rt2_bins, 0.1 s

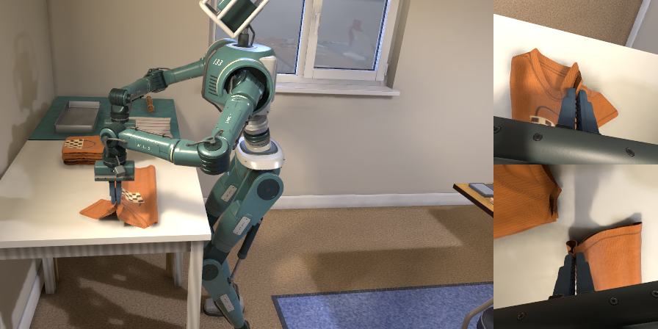R 459 -35 865, 0 0 -100, -100 -3 0, 4. L 444 354 862, 0 -2 -100, 100 2 0, 4. Base. Camera 320 1622 1526, -19 -90 -39, -98 17 8

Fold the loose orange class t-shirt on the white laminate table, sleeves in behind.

0 125 128 133 128 128 128 242 125 128 133 128 128 128 241 128 128 128
